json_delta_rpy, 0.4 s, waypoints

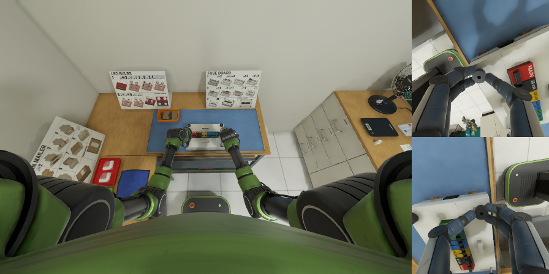R 525 -119 107, 0 0 -100, -100 4 0, 14, tips 0 -16 144, 12 16 146, -12 14 145. L 522 125 107, -1 0 -100, 86 -51 -1, 15, tips 0 16 144, 12 -16 146, -12 -15 146. Base. Head 0 63. Camera 97 0 1027, 45 0 -89, 0 -100 0

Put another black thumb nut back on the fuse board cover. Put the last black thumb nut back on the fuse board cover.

{"right": {"position": {"x": -1.1, "y": 0.1, "z": -5.7}, "rotation": {"roll": 0.0, "pitch": -0.1, "yaw": 0.0}, "grip": 0.00, "thumb": {"thumb_x": 0.0, "thumb_y": 14.1, "thumb_z": -6.0}, "index": {"index_x": 0.0, "index_y": -13.9, "index_z": -5.9}, "middle": {"middle_x": 0.0, "middle_y": -10.4, "middle_z": -4.1}}, "left": {"position": {"x": -0.5, "y": 0.0, "z": -5.8}, "rotation": {"roll": 0.0, "pitch": -0.1, "yaw": 0.0}, "grip": 0.00, "thumb": {"thumb_x": 0.0, "thumb_y": -13.3, "thumb_z": -5.2}, "index": {"index_x": 0.0, "index_y": 12.9, "index_z": -4.9}, "middle": {"middle_x": 0.0, "middle_y": 10.1, "middle_z": -4.0}}, "base": {"forward": 0.1, "left": 0.0, "turn_left": 0.0}, "head": {"pan": 0.1, "tilt": -0.1}}
